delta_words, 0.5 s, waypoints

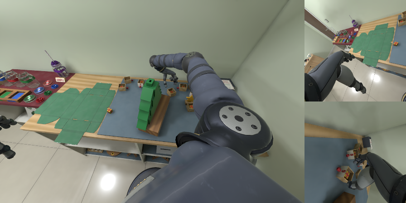R 145 527 620, 20 87 -45, 91 0 41, 62, tips 15 8 124, 24 85 126, 6 85 125, -10 41 66, -21 39 60. L -407 287 108, 0 100 0, 67 0 -74, 96, tips 15 12 123, 21 -106 124, 4 -106 125, -13 -107 122, -28 -104 102. Base. Head -42 50. Camera 618, 0 77 64, 100 0 0

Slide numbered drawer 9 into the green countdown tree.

R right 4 down 47 near 10 tipaway 0 open 1t500499500i500500500m500500500r500500500l500500500 L right 0 B500500500
